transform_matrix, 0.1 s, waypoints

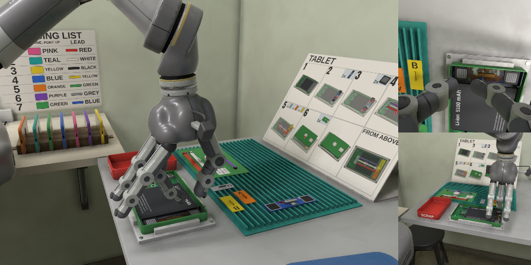R 420 -362 870, 8 -1 -100, -98 17 -8, 15, tips 0 -21 176, 30 125 157, 0 18 178, -30 123 159. Camera 146 -830 1152, 51 81 -31, 85 -53 0
matrix: -0.170 -0.982 0.083 0.420 -0.985 0.169 -0.015 -0.362 0.000 -0.085 -0.996 0.870; gripper: 0.015; thumb: 0.000 -0.021 0.176; index: 0.030 0.125 0.157; middle: 0.000 0.018 0.178; ring: -0.030 0.123 0.159

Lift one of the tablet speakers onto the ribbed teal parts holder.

matrix: -0.169 -0.982 0.084 0.421 -0.986 0.168 -0.016 -0.362 0.002 -0.086 -0.996 0.855; gripper: 0.014; thumb: 0.000 -0.020 0.176; ring: -0.030 0.125 0.157
